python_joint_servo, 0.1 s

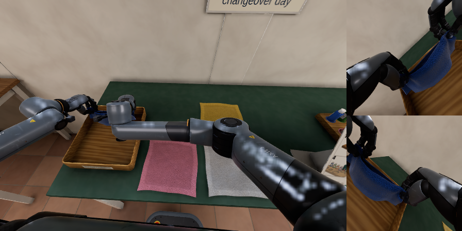R joints 67 -1 -80 73 12 -72 87, 557 257 129, 25 6 -97, 94 22 26, 4, tips 19 41 121, 25 62 125, 6 62 125, -13 56 121. L joints -13 80 -7 112 57 -25 20, 550 437 125, 25 -5 -97, -95 18 -25, 4, tips 17 -42 121, 25 -62 125, 6 -62 125, -13 -54 121. Torso joints 698. Base. Head 4 50. Camera 127 6 628, 64 5 -77, 7 -100 0
right.servo_j([1.167, -0.023, -1.399, 1.273, 0.211, -1.260, 1.512])
right.gripper.move(0.004)
right.move_thumb(0.019, 0.041, 0.121)
right.move_index(0.025, 0.062, 0.125)
right.move_middle(0.006, 0.062, 0.125)
right.move_ring(-0.013, 0.056, 0.121)
left.servo_j([-0.232, 1.389, -0.122, 1.949, 0.993, -0.439, 0.352])
left.gripper.move(0.004)
left.move_thumb(0.017, -0.042, 0.121)
left.move_index(0.025, -0.062, 0.125)
left.move_middle(0.006, -0.062, 0.125)
left.move_ring(-0.013, -0.054, 0.121)
torso.move(0.698)
base.move(0.000, 0.000, 0.000)
head.move(0.072, 0.873)

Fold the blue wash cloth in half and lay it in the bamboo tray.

right.servo_j([1.167, -0.022, -1.399, 1.274, 0.210, -1.260, 1.512])
right.gripper.move(0.000)
right.move_thumb(0.021, 0.065, 0.109)
right.move_index(0.023, 0.043, 0.117)
right.move_middle(0.006, 0.051, 0.121)
right.move_ring(-0.013, 0.055, 0.121)
left.servo_j([-0.233, 1.389, -0.121, 1.949, 0.993, -0.438, 0.352])
left.gripper.move(0.000)
left.move_thumb(0.021, -0.067, 0.108)
left.move_index(0.023, -0.040, 0.116)
left.move_middle(0.006, -0.050, 0.120)
left.move_ring(-0.013, -0.054, 0.120)
head.move(0.073, 0.873)
